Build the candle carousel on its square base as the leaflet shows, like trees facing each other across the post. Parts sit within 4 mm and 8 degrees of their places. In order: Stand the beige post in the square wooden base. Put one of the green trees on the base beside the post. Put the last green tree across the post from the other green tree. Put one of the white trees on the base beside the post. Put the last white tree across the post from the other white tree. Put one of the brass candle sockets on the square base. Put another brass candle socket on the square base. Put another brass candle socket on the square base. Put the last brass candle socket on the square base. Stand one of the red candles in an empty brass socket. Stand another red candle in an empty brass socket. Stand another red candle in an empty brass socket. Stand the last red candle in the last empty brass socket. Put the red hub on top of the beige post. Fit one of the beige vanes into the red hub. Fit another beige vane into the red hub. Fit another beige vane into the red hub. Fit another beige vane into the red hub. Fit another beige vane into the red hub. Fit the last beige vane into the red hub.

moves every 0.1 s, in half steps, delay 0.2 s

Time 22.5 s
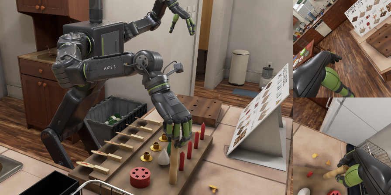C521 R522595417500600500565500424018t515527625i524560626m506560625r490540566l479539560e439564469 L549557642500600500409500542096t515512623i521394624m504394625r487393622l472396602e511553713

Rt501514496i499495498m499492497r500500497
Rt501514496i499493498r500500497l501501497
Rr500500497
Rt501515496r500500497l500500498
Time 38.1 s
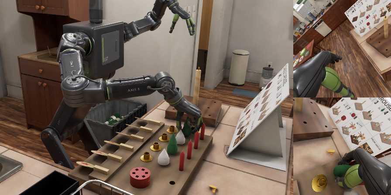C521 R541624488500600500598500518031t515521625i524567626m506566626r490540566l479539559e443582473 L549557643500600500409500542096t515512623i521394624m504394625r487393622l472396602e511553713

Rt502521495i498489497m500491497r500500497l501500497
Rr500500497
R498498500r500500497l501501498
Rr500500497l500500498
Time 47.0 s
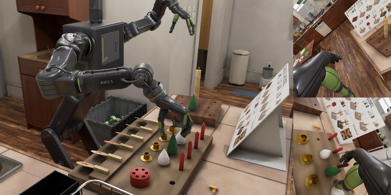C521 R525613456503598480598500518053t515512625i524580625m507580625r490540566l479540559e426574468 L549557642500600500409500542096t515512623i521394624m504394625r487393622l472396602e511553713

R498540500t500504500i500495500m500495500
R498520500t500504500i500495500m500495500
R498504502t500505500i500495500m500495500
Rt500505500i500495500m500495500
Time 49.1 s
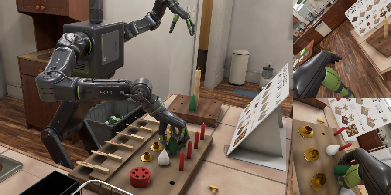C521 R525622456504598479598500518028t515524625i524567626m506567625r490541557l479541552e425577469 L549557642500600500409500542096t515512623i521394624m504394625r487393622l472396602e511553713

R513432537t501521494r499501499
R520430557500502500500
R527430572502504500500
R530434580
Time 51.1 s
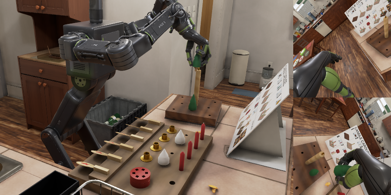C521 R555571538501598480600500509028t514524625i524567626m506567625r490542556l478542551e482554494 L549557643500600500409500542096t515512623i521394624m504394625r487393622l472396602e511553713

R520484561
R516502549500502500500
R513522541
R513550537
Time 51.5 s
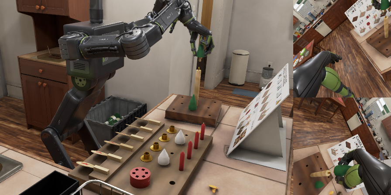C521 R561566555501598479600500507028t515524625i524567626m506567625r490543556l478542551e491549508 L549557643500600500409500542096t515512623i521394624m504394625r487393622l472396602e511553712

R510574533
R506590526e511544509
R505598520502502498500e504548502
R503602512
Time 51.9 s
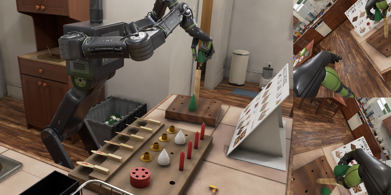C521 R564576564501598479600500506028t515524625i524567626m506567625r490543556l478542551e495553514 L549557643500600500409500542096t515512623i521394624m504394625r487393622l472396602e511553712

R499604508500500500500
R498594504
R498588502
R498568500
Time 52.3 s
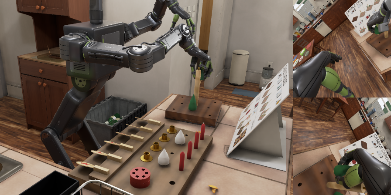C521 R565599567501598480600500505028t515524625i524567626m506567625r490543556l478542551e495565514 L549557643500600500409500542096t515512623i521394624m504394625r487393622l472396602e512554712

R498546500
R498522498
R496506498
hold
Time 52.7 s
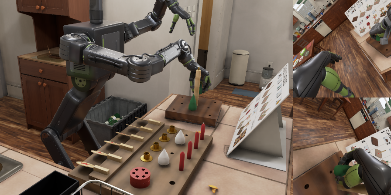C521 R565614568501598480600500505028t515524625i524567626m506567625r490543556l478542551e494574514 L549557643500600500409500542096t515512623i521394624m504394625r487393622l472396602e512554712

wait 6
R496500498
R494506500
R496508500
R498508500
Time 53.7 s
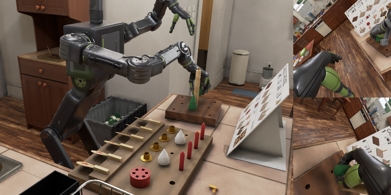C521 R565615568501598480600500505028t515524625i524567626m506567625r490543556l478542551e494575514 L549557643500600500409500542096t515512623i521394624m504394625r487393622l472396602e512554712

R498508496e500498502
R500508494
R500506496
R496506500
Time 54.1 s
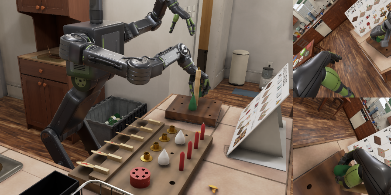C521 R565618568501598480600500505028t515524625i524567626m506567625r490543556l478542551e494576514 L549557643500600500409500542096t515512623i521394624m504394625r487393622l472396602e511553712

R496502500
hold
hold
hold
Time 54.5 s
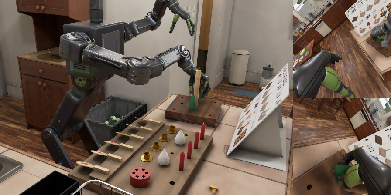C521 R565619568501598480600500505028t515524625i524567626m506567625r490543556l478542551e494576514 L549557643500600500409500542096t515512623i521394624m504394625r487393622l472396602e511553713

R498506498
R498514498
R496510498
hold
Rt501520494
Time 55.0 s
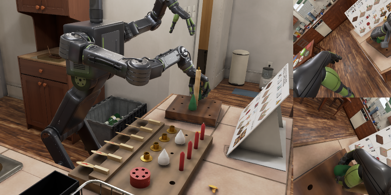C521 R565621568501598480600500505028t515524625i524567626m506567625r490543556l478542551e493577514 L549557643500600500409500542096t515512623i521394624m504394625r487393622l472396602e511553713

hold
Rt501515496i499491497m500493497
R498500498t500505499i499497499m500497499
Rt500499500i500501500m500501500
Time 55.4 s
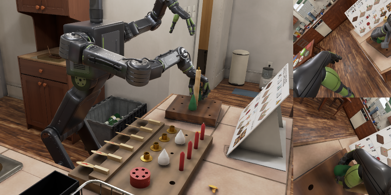C521 R565622568501598480600500505028t515524624i524567626m506567625r490543556l478542551e493577514 L549557643500600500409500542096t515512623i521394624m504394625r487393622l472396602e511553713

Rt500497500i500504500m500503500
Rt500496500i500505500m500505500
Rt500486500i500516500m500516500r500498504l501498503
Rt500489500i500513500m500514500r500499504l500499503
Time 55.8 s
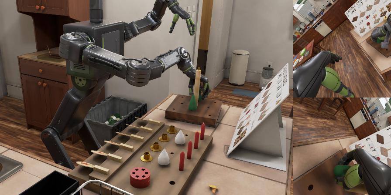C521 R565622567501598480600500505033t515521624i524569625m506568625r490543556l478542551e493577514 L549557643500600500409500542096t515512623i521394624m504394625r487393622l472396602e511553713

Rt500494500i500508500m500509500r500498507l500498505
Rm500502500l500499504
Rr500500503l500500503
R496494500i499499500r500500502l501500502
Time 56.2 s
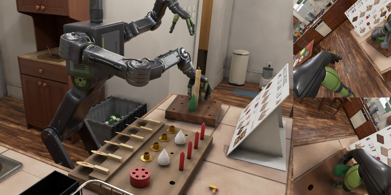C521 R565622567501598480600500505058t515510624i524583625m506583625r490541561l478540555e493578514 L549557643500600500409500542096t515512623i521394624m504394625r487393622l472396602e511553713

R496480500r500500502
R498462500
R498444498r500500501l500500501
R496434498r500500501
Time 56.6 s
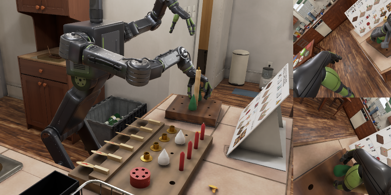C521 R565620568501598480600500505058t515510625i524583626m506583625r490540565l479539558e493577514 L549557643500600500409500542096t515512623i521394624m504394625r487393622l472396602e511553713

R496426498
R496418498e508452505
R495406490e504446500
R491400483e500446494 Le500502500
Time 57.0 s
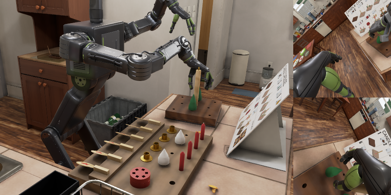C521 R565607567501598480600500505058t515510625i523583626m506583625r490540566l478539559e494570514 L549557643500600500409500542096t515512623i521394624m504394625r487393622l472396602e511553713

R486406469502500500500e491452483
R483420457504498500500
R478438445504498502500
R474458438504498502500
